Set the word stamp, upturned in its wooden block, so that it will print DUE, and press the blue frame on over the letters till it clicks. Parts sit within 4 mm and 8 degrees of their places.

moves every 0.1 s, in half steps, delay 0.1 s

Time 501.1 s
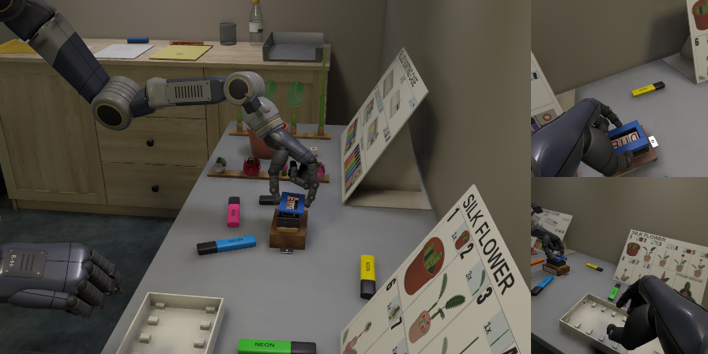C526 R450604382528584546595471495018t515524624i515570626m507544574r490540566l478539560e386597423 L516619471492592462401496511027t515482624i516425625m506455563r490457556l478458551e422587522

L486502501496500468500
L488504501496500472500
L492506500499500482500
L500506500
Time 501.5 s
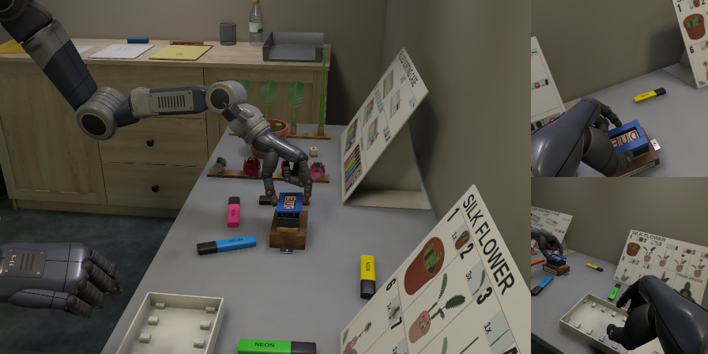C526 R449604382528584546595471495018t515524624i515570626m507544574r490540566l478539560e386597423 L515619472509591460402515511026t516481624i516424626m506455563r490457556l478458551e412593522

L506506498500500502500
L508508498501500514500
L506510500503500522500
L502510500503500516500
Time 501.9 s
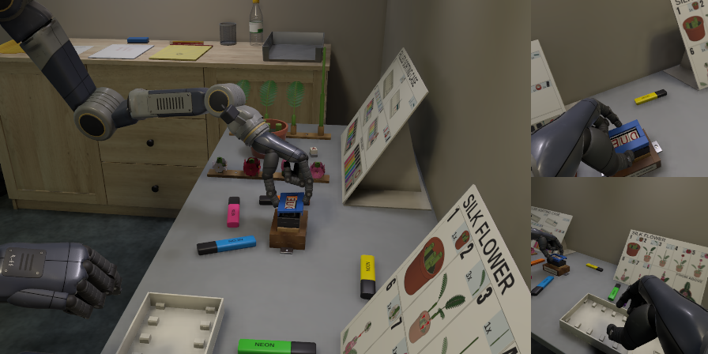C526 R449604382528584546595471495018t515524624i515570626m507544574r490540566l478539560e386597423 L516619472505591460401511511027t517482624i516425626m506455563r490457556l478458551e417590522

L498512500500500508500
hold
hold
L496500498502500504500t498483497e506496506
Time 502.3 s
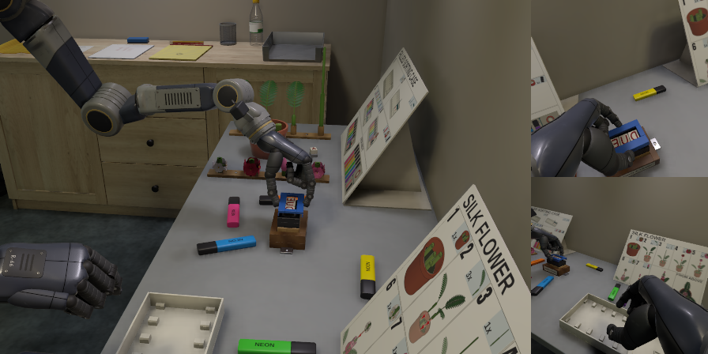C526 R450604382528584546595471495018t515524624i515570626m507544574r490540566l478539560e386597423 L516619472501592460401506511027t517482624i516425626m506455563r490457556l478458551e418590522

L498492498502500506500e514490507
L502490498503500512500
L504488500501500518500
L502490500501500512500
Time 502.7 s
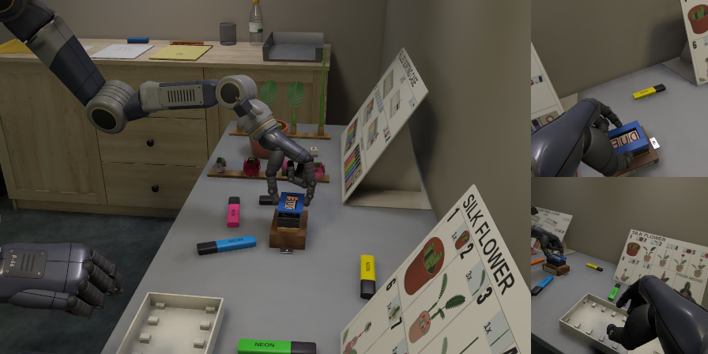C526 R450604382528584546595471495018t515524624i515570626m507544574r490540566l478539560e386597423 L516618471494592462401499511027t514482624i516425626m506455563r490457556l478458551e423586523

L500494500t502483497
hold
hold
L496502500502498500500
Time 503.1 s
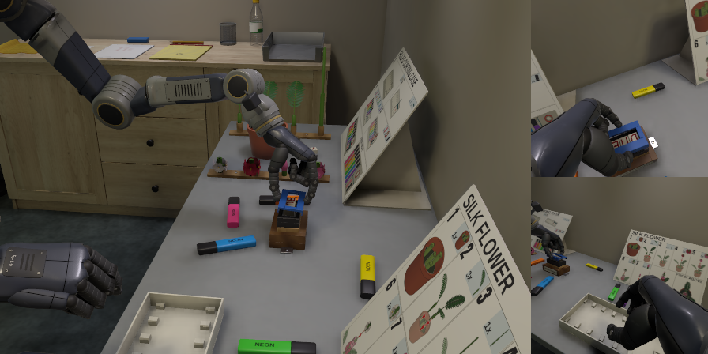C526 R450604382528584546595471495018t515524624i515570626m507544574r490540566l478539560e386597423 L517617471491592462401495511027t514482624i516425626m506455563r490457556l478458551e424585523

L496504500504496500500
L496504498
L496504500
L494504500500500498500
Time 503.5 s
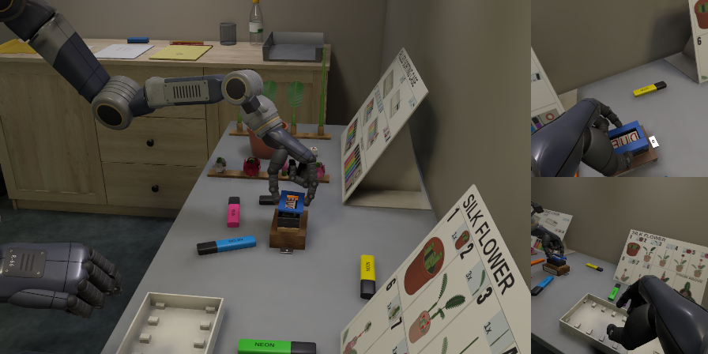C526 R450604382528584546595471495018t515524624i515570626m507544574r490540566l478539560e386597423 L516618471492593463401495509027t514482624i516425626m506455563r490457556l478458551e423586522

L490502503500500494500t503483497i501517496
L488502503497500480500
L488502501496500468500
L490502501496500472500
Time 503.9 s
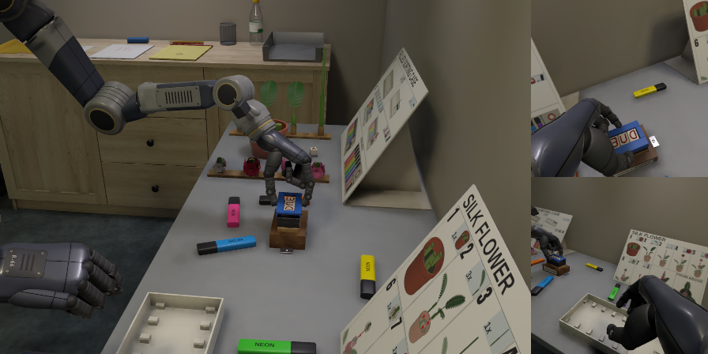C526 R450604382528584546595471495018t515524624i515570626m507544574r490540566l478539560e386597423 L515619472504592462401508509027t516482624i515425625m506455563r490457556l478458551e415591523

L494502500497500482500
L500502500
L506502500500500502500
L508502498501500514500
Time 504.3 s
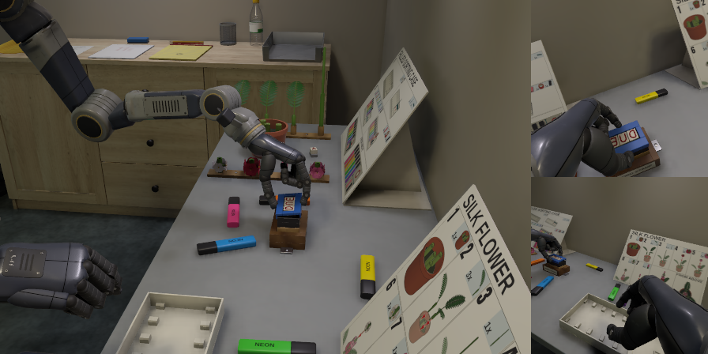C526 R450604382528584546595471495018t515524624i515570626m507544574r490540566l478539560e386597423 L515620472510591461402515509027t515482624i515426625m506455563r490457556l478458551e413593523

L508500500503498520500
L502502500503498514500
L496502500500500506500
hold
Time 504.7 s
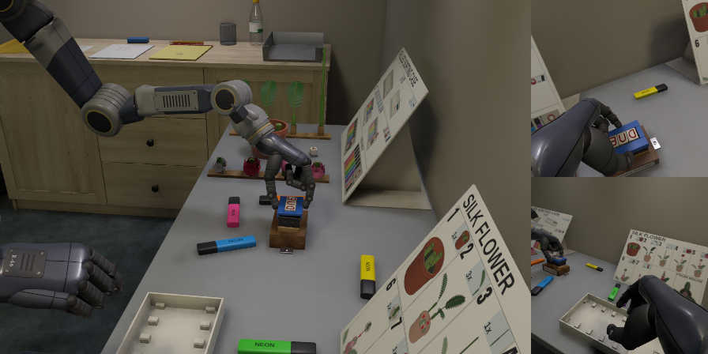C526 R450604382528584546595471495018t515524624i515570626m507544574r490540566l478539560e386597423 L516621471501593462401505509027t515482624i515426625m506455563r490457556l478458551e417590522

hold
L498500500
hold
hold
hold
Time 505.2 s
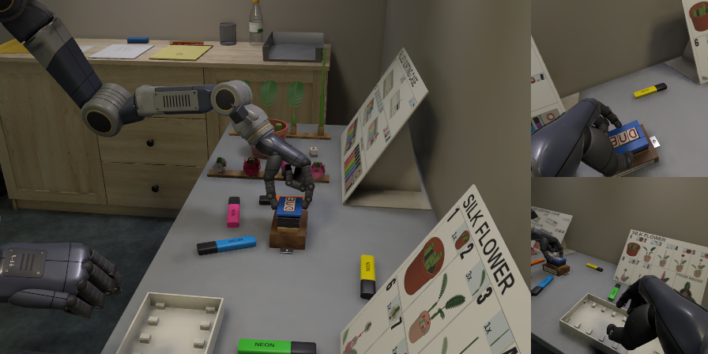C526 R450604382528584546595471495018t515524624i515570626m507544574r490540566l478539560e386597423 L516621472501592462401505509027t515482624i515426625m506455563r490457556l478458551e417590522

L498500500502502500500t501491499i501508499
L498502500t499500500i500501500
Lt500502500i500499500
Lt500503500i500497500
Lt500503500i500496500
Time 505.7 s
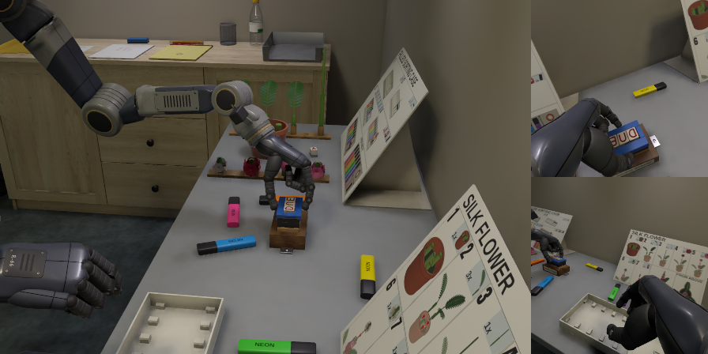C526 R450604382528584546595471495018t515524624i515570626m507544574r490540566l478539560e386597423 L516621472501593463401505510031t515485624i515423625m506455563r490457556l478458551e418590523

L498498500t500504500i500496500m500501503r500501502l500501501
L498490500502502500500t500502500i500497500m500501506r501504503l501503503
L498482500504502500500t500494500i500505500m500501511r500503510l501503509
L500482500504502500500t500487500i500512500r500501509
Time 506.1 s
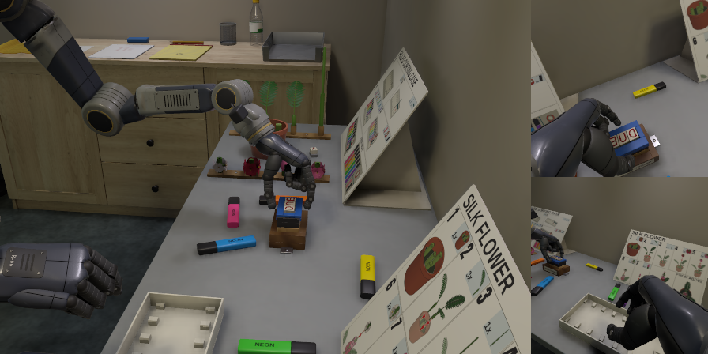C526 R450604382528584546595471495018t515524624i515570626m507544574r490540566l478539560e386597423 L516620472500593464401505511033t515487624i515421625m506456569r490460560l479461555e418589523

L498488498504502500500t500487500i500512500
Lt500499500i500501500l500499501
L498496500t501494499i501507499m500500499r500500499l500499499
Lt500499500i500501500m500500501r500501500l500499500
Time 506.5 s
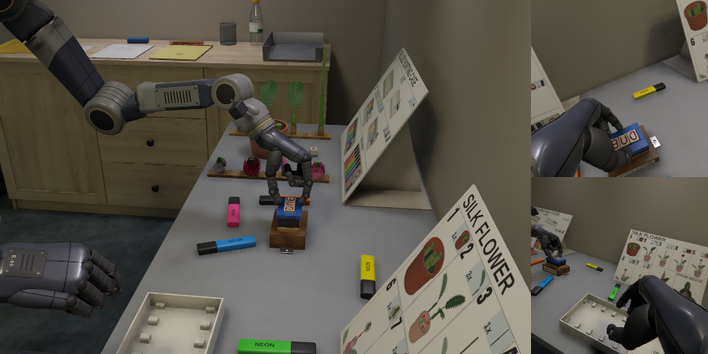C526 R450604382528584546595471495018t515524624i515570626m507544574r490540566l478539560e386597423 L516618471500594466401504512019t515477624i515430625m506456574r490460566l478461559e419589523

Lt500494499i500508499m500500499r500500499l501500499
Lt499499500i499501500m500500501r500500501l501500500
Lt500496499i500504499r500499500
Lt501490498i501509498m500500498r500499498l500500498
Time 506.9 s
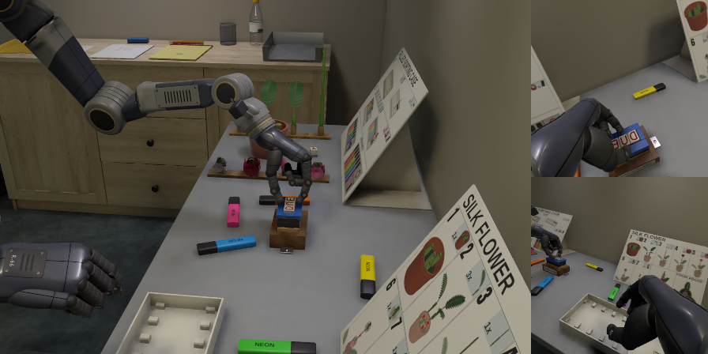C526 R450604382528584546595471495018t515524624i515570626m507544574r490540566l478539560e386597423 L516618471500594466401504512012t515473624i515435625m506456574r490460566l479461559e419589523

Lt500499500i500501500m499500500r500500501l500500501
L498500500t500496499i500504499m500500499r500500499l500500499
L498506500t499506502i499493502m500500502r500500501l500500501
L498510500l500500501
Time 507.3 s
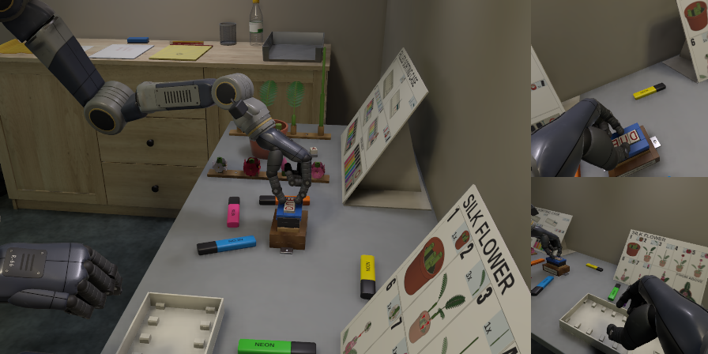C526 R450604382528584546595471495018t515524624i515570626m507544574r490540566l478539560e386597423 L516618471500594466401504512005t515468623i516439624m506456573r490460565l479461559e419589523

L498514500m500500501
L496520500t500506501
L496526500t499506501
L496532498t498507501
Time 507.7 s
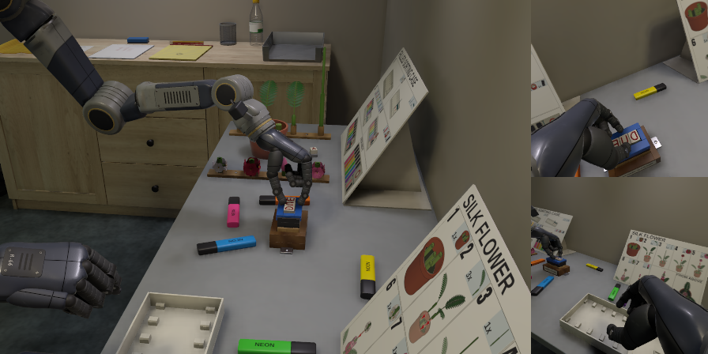C526 R449604382528584546595471495018t515524624i515570626m507544574r490540566l478539560e386597423 L516619472501594465401505512009t517469623i515434626m506456574r490459566l478461560e419589523

L496536498
L494542498t497507502
L494544496t496507502
L494548496502500504500t495508502
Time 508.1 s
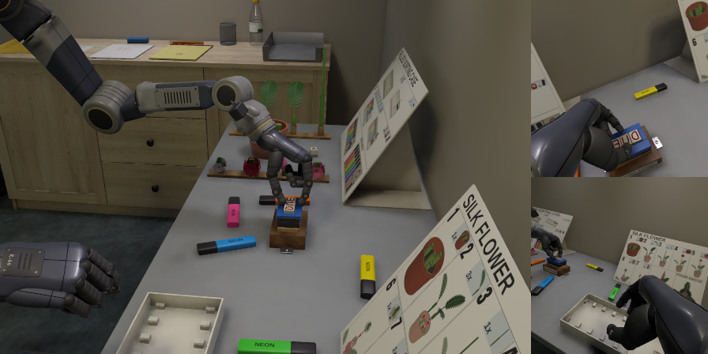C526 R449603382529584546595470495018t515524624i515570626m507544574r490540566l478539560e386597423 L516619472501594465401506512010t518470623i515434626m506456574r490459566l478461560e419589523

L494552496i499499499
Lt494509502
Lt493509503
Lt496503501i501504499
L492554494t497498500i501507499m500500498r500500498l500500498
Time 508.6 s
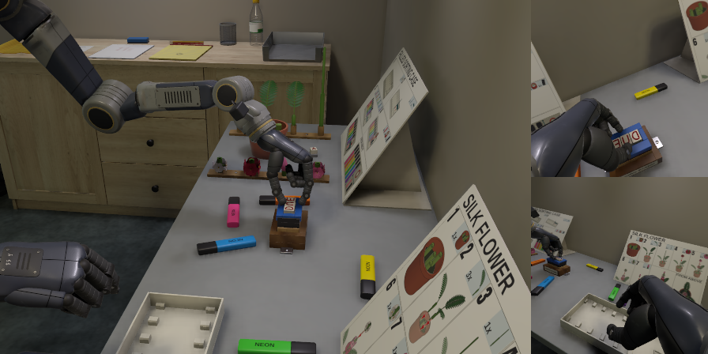C526 R449603382529584546595470495018t515524624i515570626m507544574r490540566l478539560e386597423 L516619472501594465401506512011t518471624i515434625m506456574r490459566l478461560e420588522

Li501507499m500500497r500500497
L494548494t497498500m500500497r500500497l501500497
L496530492m500500497r500500498
L494508494
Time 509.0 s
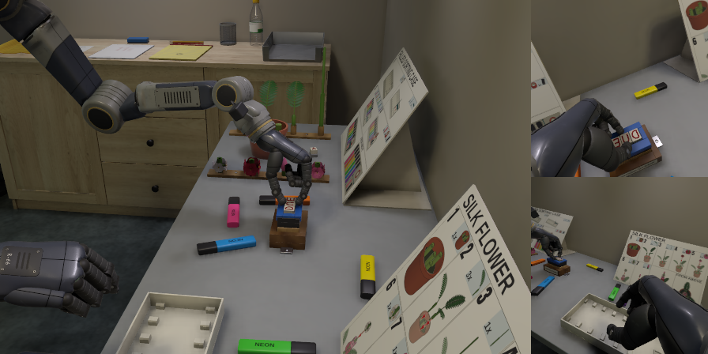C526 R449603382529584546595470495018t515524624i515570626m507544574r490540566l478539560e386597423 L516619472501594465401505512007t519469622i516439624m506456571r490459563l479461557e419589522

L484470507500500498500t497502501i500499500m500500499
L469432526500500494500t498506502i500494501m500500502r500500502l500500502
L451410551499502488500t498517502i499482502m500501504
L434412568497502486500t499507501i499492501r500500502
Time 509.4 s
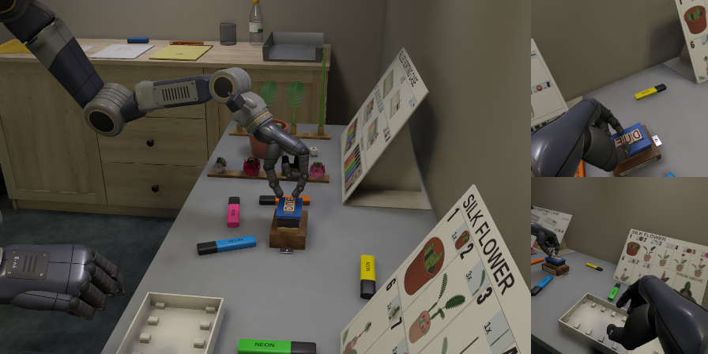C526 R450604381528584546596471495018t515524624i515570626m507544574r490540566l478539560e386597422 L512610476502594466401507512011t516472624i516436625m507456571r490460563l479461558e415591525

L430418574497502488500t499511500i499489500m500500502r500500502l500500502
L436426570497504488500t500501500i500499500
L453444553499504490500t500509500i500491500l500500501
L468462534500502494500t500515500i500485500
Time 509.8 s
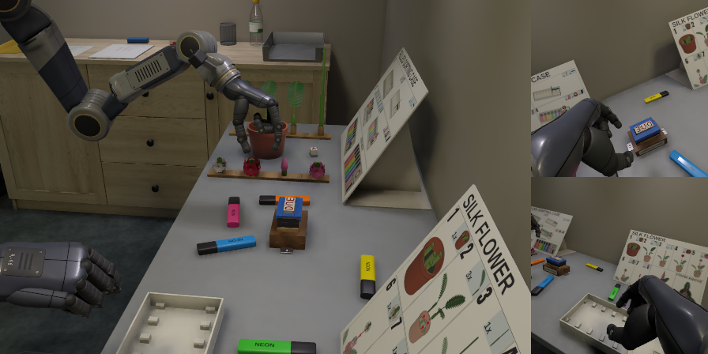C526 R449604382528584546595471495018t515524624i515570626m507544574r490540566l478539560e386597423 L499594491511593464402517513027t515483624i515424626m507457574r490460566l479461560e405595528

L483480517t500522500i500477500
L492494506t500524499i500479499
Li501486497
hold
